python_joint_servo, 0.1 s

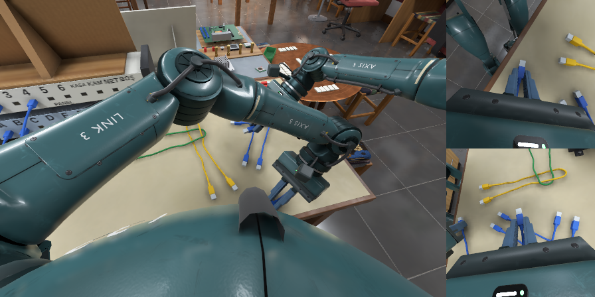R joints 90 22 -109 65 -35 69 85, 500 -27 75, -35 60 -72, 86 51 1, 13. L joints 88 -22 -117 62 -59 96 31, 304 -86 16, -39 43 -81, 74 67 0, 13. Torso joints 345. Base. Head 8 52. Camera 103 10 466, 61 9 -79, 14 -99 0
right.servo_j([1.570, 0.384, -1.909, 1.134, -0.616, 1.213, 1.486])
right.gripper.move(0.013)
left.servo_j([1.539, -0.390, -2.041, 1.085, -1.037, 1.681, 0.548])
left.gripper.move(0.013)
torso.move(0.345)
base.move(0.000, 0.000, 0.000)
head.move(0.140, 0.908)

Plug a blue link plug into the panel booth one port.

right.servo_j([1.570, 0.385, -1.910, 1.136, -0.616, 1.212, 1.486])
right.gripper.move(0.000)
left.servo_j([1.583, -0.374, -2.011, 1.121, -1.018, 1.702, 0.561])
left.gripper.move(0.000)
